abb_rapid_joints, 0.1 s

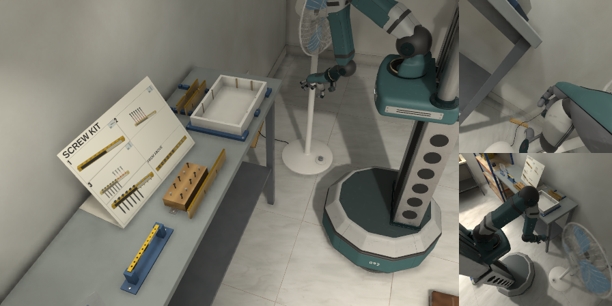R joints 22 54 142 -64 -4, 417 -128 742, 15 -11 -98, 94 -31 18, 32, tips 16 15 108, 16 79 109, 6 43 74. Torso joints 626. Base. Camera 205 1361 1837, 29 -65 -70, -94 -33 -8
MoveAbsJ [21.7,54.1,142.5,-63.8,-4.4], vmax, fine, tool0;
g_MoveTo 31.7;
Set_thumb [15.6,14.5,108.3];
Set_index [15.8,79.0,109.1];
Set_middle [6.3,43.5,74.4];
Set_torso [626.1];
Set_base [0.0,0.0,0.0];

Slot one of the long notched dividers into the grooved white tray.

MoveAbsJ [21.7,53.2,143.0,-63.3,-4.4], vmax, fine, tool0;
g_MoveTo 31.6;
Set_thumb [15.2,14.4,108.4];
Set_index [15.8,79.1,109.1];
Set_middle [6.3,43.5,74.6];
Set_torso [601.6];
Set_base [-0.2,0.0,0.0];
